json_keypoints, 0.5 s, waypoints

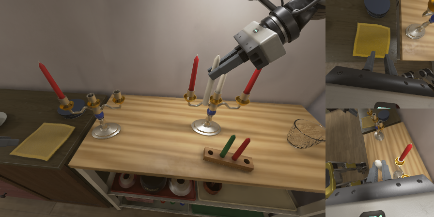R 418 -161 324, 16 67 -72, 97 -24 0, 12. L 399 455 125, 53 -20 -83, -34 -94 0, 26. Base. Head -5 43. Camera 123 -7 483, 73 -6 -68, -8 -100 0
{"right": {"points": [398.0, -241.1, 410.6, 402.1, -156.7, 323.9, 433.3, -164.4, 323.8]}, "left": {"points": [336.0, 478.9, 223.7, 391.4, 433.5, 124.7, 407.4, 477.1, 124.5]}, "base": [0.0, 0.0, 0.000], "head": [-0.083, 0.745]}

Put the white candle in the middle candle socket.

{"right": {"points": [428.7, -42.1, 396.8, 450.9, 38.7, 310.3, 469.9, 31.0, 310.4]}, "left": {"points": [336.0, 479.0, 223.6, 391.4, 433.5, 124.6, 407.4, 477.2, 124.4]}}
